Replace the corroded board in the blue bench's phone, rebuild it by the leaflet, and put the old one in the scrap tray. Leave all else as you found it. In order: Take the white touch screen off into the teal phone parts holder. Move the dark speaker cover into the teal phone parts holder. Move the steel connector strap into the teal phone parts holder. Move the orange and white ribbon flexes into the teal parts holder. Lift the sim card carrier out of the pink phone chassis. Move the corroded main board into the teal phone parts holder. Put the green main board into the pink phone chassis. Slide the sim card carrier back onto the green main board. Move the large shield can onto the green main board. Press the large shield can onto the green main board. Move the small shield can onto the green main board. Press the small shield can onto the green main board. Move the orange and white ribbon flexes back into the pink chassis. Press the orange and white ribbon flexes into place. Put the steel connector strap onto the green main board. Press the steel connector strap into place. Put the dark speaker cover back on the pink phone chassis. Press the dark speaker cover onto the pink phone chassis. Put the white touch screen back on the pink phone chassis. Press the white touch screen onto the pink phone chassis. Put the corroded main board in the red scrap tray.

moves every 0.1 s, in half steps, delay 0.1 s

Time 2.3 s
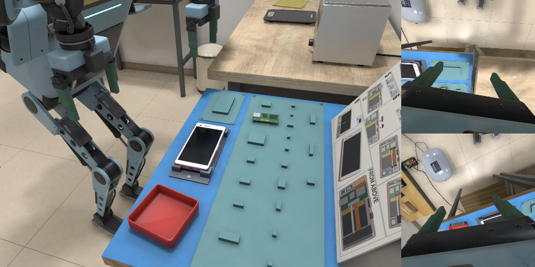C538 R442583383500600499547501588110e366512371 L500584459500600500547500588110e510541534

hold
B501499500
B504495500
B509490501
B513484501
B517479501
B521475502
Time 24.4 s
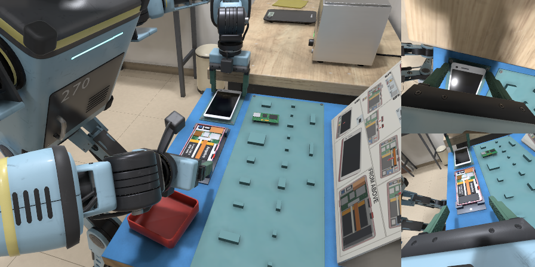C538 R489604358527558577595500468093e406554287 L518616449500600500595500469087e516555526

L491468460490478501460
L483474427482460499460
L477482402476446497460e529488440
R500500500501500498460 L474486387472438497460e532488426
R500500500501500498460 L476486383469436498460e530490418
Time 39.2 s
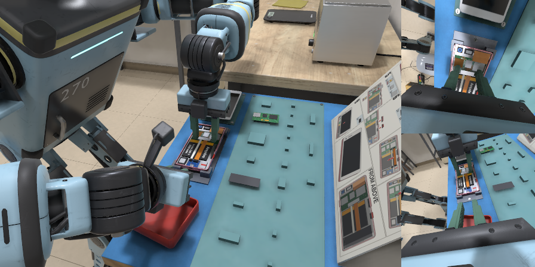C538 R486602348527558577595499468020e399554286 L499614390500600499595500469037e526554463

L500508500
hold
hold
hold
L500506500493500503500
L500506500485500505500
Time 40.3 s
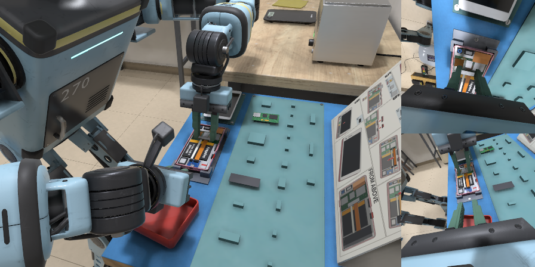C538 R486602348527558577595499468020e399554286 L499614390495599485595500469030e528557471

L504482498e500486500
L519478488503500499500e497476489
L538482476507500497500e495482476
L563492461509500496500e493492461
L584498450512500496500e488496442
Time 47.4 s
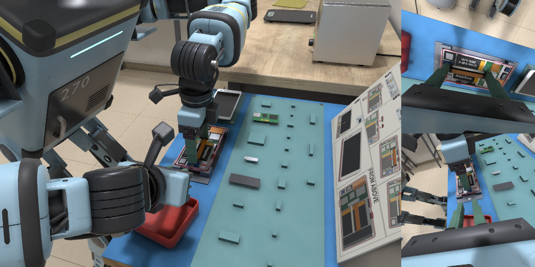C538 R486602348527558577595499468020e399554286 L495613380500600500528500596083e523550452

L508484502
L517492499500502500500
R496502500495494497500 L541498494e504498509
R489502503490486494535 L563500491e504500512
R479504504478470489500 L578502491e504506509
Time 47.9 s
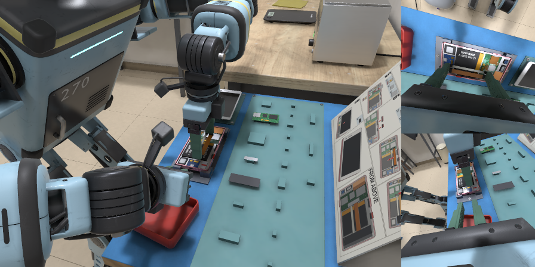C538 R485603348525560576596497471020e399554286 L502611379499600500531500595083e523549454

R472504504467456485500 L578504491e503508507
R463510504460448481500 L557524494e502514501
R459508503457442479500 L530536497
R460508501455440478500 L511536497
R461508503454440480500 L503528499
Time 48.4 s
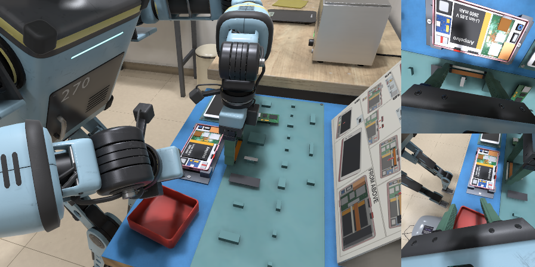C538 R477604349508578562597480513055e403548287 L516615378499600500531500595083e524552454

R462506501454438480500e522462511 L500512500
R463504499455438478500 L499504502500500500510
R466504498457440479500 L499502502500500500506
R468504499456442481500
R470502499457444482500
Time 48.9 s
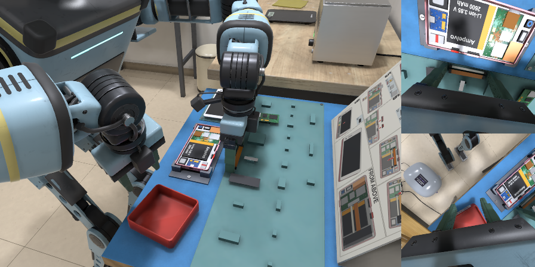C538 R466606350501598521564484575055e409539290 L516618378499600500531501595089e524554454

R475502499464450483500e514472511
R483500501475466487500
R490500501485480494500
R496500500492490498500
hold
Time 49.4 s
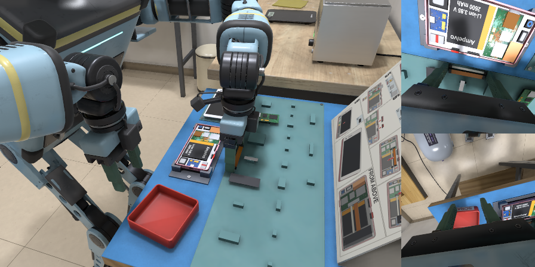C538 R462606350510599497534499594055e411534292 L516618378499600500531501595089e524554454

hold
R503502514 L500488500
R509502531 L501474498
R522504557 L510462503
R531506581e595480547 L519458511500500500460
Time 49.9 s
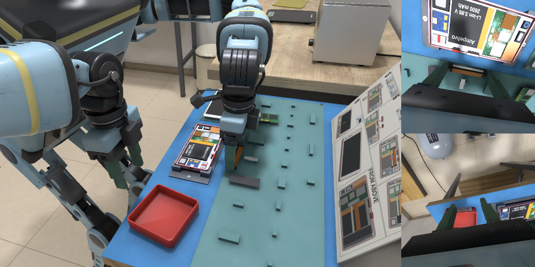C538 R463606354510599496533501594055e420533295 L516615377500600499531501595089e524552455

R538506600e611478568 L540470524500500500460
R542506609e612484581 L556482531500500500460
R548508610e607494590 L551492528502500501460
R554512604e595502591 L534494518500500500472
R561516590e576510583 L514500508
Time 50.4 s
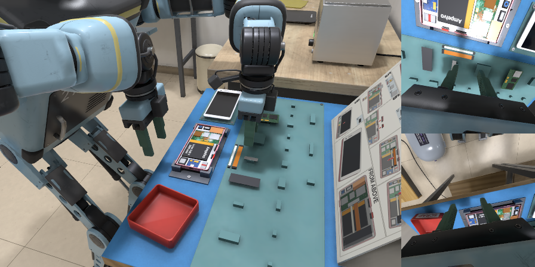C538 R475608382510599496533501594055e449530318 L527608384499600500531500595030e526550461

R565518571
R554512546
R534508525
R517504510
hold
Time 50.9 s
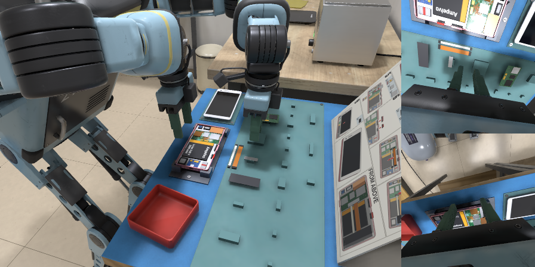C538 R487611396509599496533501594055e458533330 L528608384499600500531501595024e526550462

hold
hold
hold
R495504504502500501500
R490510508502500501466
R494516506502498501500
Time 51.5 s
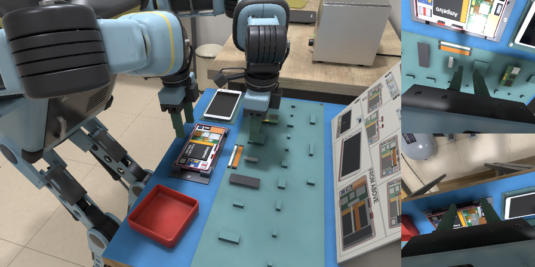C538 R487612397509600497533500594055e459534330 L528608384500600500531501595024e526550462

R502518501
R510512499
R514506497
R512502496
R509500496
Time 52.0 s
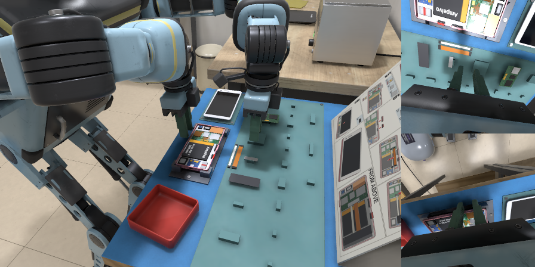C538 R489615397509600497532499595021e460536330 L528608384500600500531501595024e526550462

R507500497
R503500499
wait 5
R502500501501500498494
hold
hold
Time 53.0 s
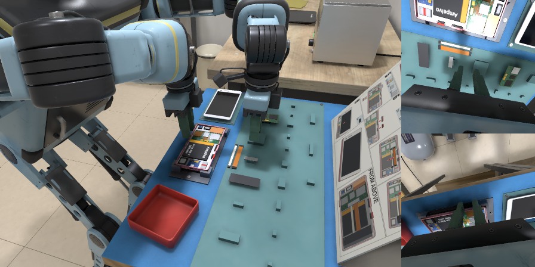C538 R490615397509600498532499595020e460537330 L528608384500600500531501595024e526550462

R501500498
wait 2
R495500501
R489500503
R477500507e499486506
R469498509e499486506
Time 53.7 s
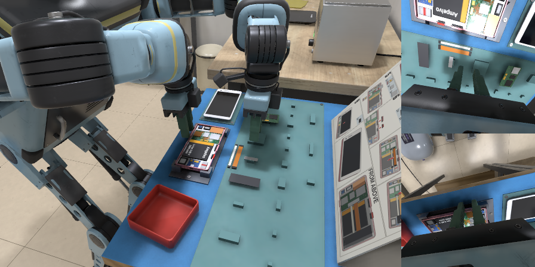C538 R489615397510599498532499595018e459536330 L528608384500600500531501595024e526550462

R471492506 L500498500
R476484497
R476472478499500502500
R475464457499500502504
R470468429 L489500503
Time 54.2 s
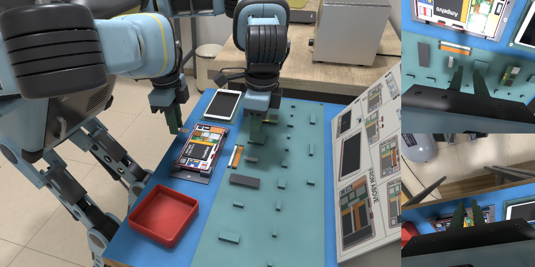C538 R481612397510600498532499595018e457532328 L528608384499600499531501595024e526550462

R463480406e427490415 L474502508500500500526
R460488392e412494410 L453502516
R460488392e401498413 L433502523
R464488400e401506424 L413504529e500488516
R469490412e407510437 L403504533
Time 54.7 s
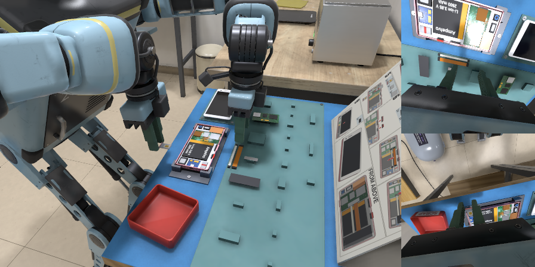C538 R472606372510600498532499595018e436530306 L519609387500600499531501595050e526549465

R477492437 L409502532
R486496461 L422504526
R494498483 L445504518
L467502513
L484500507
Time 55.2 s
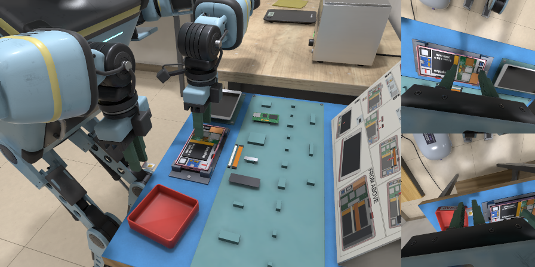C538 R466604357509600498532499595018e420532296 L497610395500600499531501595050e527547466

L495500501
hold
hold
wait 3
L497508501
L496518500501500498473
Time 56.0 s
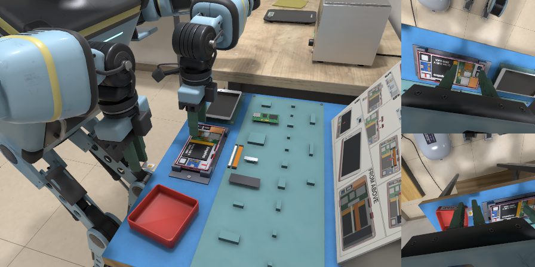C538 R466604357509600497532499595018e420532296 L495610395499600499531501595050e527548466

L497520501
L499516502
L500514500
L500512500
hold
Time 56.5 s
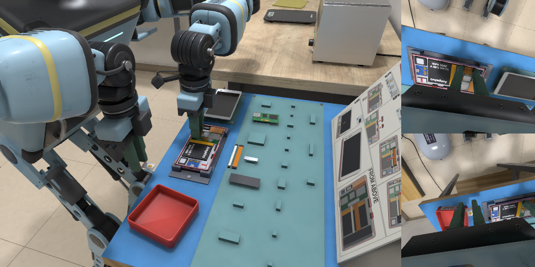C538 R466604357509600497532499595018e420532296 L494615396500600500531500595023e527550465

hold
L500502500500498500487
hold
hold
hold
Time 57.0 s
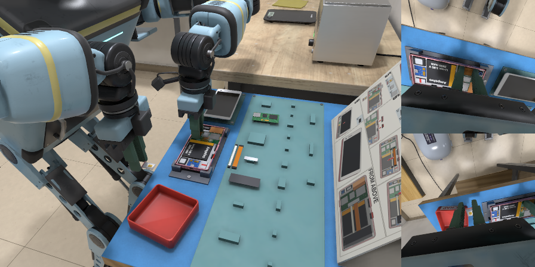C538 R466604357509600497532499595018e420532296 L494615396500600500530500595018e527550465

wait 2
L501504505
L502506508
L502506508497500501500
L502506508495500501500
L503506507493498503500
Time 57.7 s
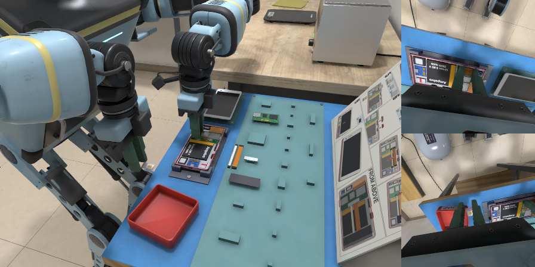C538 R466604357509600498532499595018e420532296 L494615396500600497531503595018e527551467

L503506507493498503500
hold
hold
hold
hold
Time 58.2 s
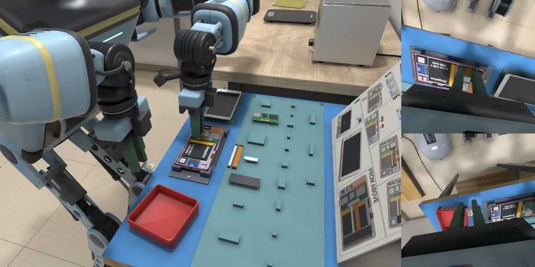C538 R466604357509600498532499595018e420532296 L494615396498600493531507595018e528551470

hold
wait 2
L501508505509498496500
L501506503515498495500e494486471
L500504500511500497500
L499502497504500500510
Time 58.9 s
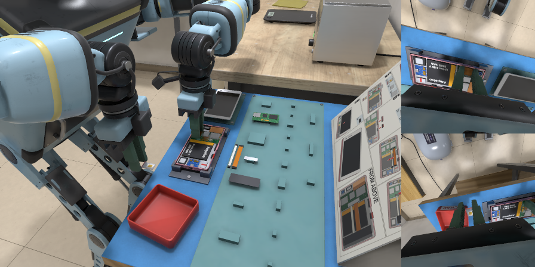C538 R466604357509600497532499595018e420532296 L494615396500600500531500595018e527549465

L499500497502500501503
hold
L503492499
L507484500498500499540
L520484502498500499540
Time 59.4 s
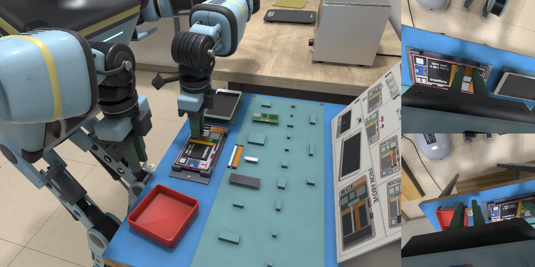C538 R466604357509600497532499595018e420532296 L495614396500600501531499595021e526549465

L533490503500500500540
L542494504500500500529
L544498505
L536500505
L527500505
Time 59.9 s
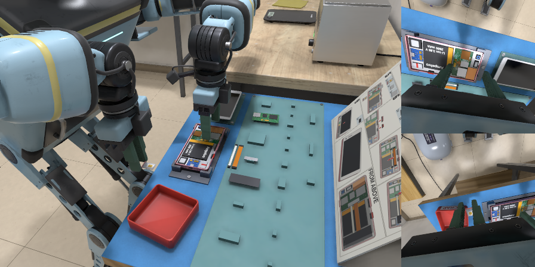C538 R466604357509600497532499595018e420532296 L504612397500600500531500595070e527549469

L517500503
hold
hold
L500502500
L500510500
L500518500
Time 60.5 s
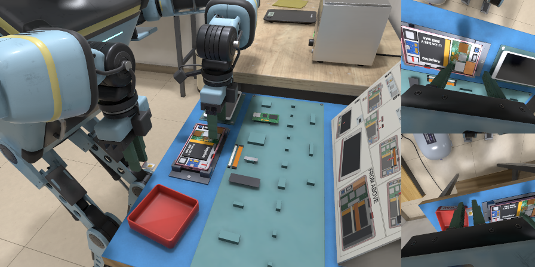C538 R466604357509600497532499595018e420532296 L507612397501600500531500595070e528549471

L501516503
L501510505499500502500
L503504511
L503500511
L503500511
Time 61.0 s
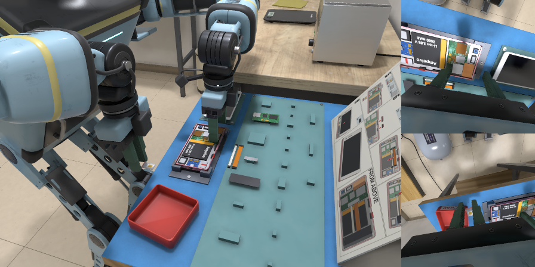C538 R466604357509600498532499595018e420532296 L507615398500600499531501595071e528551473

L503500514
Le500494504
hold
L501500505
L500500500
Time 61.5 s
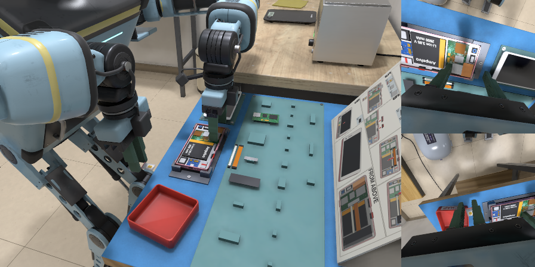C538 R466604357509600498532499595018e420532296 L507615399500600498531502595072e528551474

L499498495
L495494492
L489486491
L481478493503500499480
L462480494
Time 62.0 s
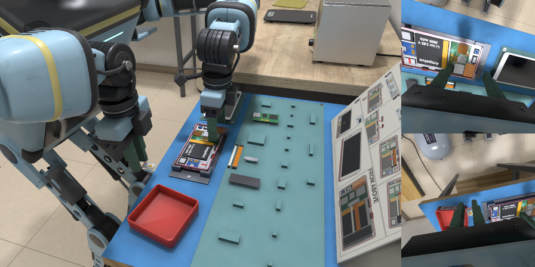C538 R466604357509600497532499595018e420532296 L506613397500600500531500595070e527549470

L446486493500500500500
L452492495e494486478
L468496495
L485498498
hold
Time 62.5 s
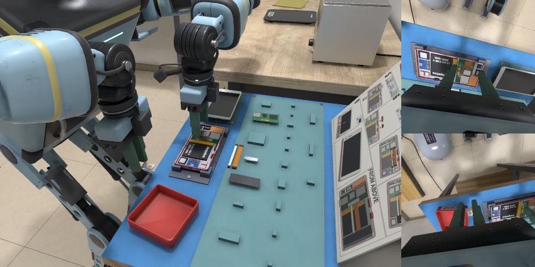C538 R466604357509600497532499595018e420532296 L495610395500600500531500595050e526547465

L500500500
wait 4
L497508501
L495516501500500500473
L496520502
L499518502
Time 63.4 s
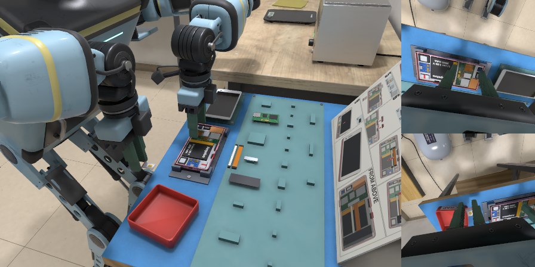C538 R466604357509600497532499595018e420532296 L494612396500600500531500595049e526548465

L500514500
L500510500
L500506500
hold
L500502500500500500486
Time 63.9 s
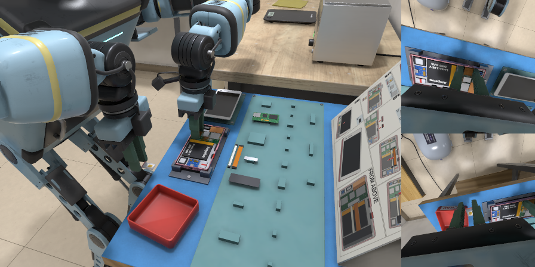C538 R466604357509600497532499595018e420532296 L494615396500600500531500595023e527550465

hold
hold
hold
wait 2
L501504505
L502506508
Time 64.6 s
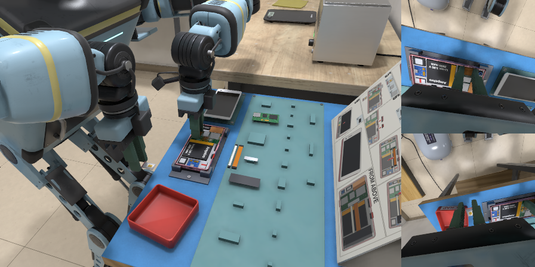C538 R466604357509600497532499595018e420532296 L494615396500600500531500595018e527550465

L504506509495500501500
L504506509489498503500
R502500501 L502506508492498502500
hold
hold
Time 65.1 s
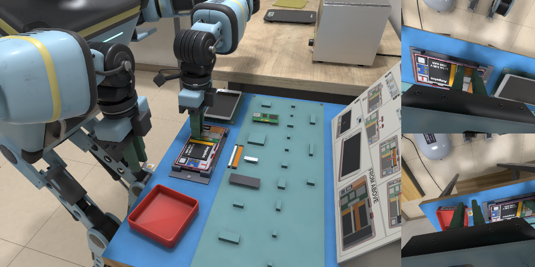C538 R466604357509600498532499595018e420532296 L494615396498600493531507595018e528551470

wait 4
L501504505499498502500
L500502500496498502500
L500500500493498503500
L500498500491498504500
L499496497488500504500
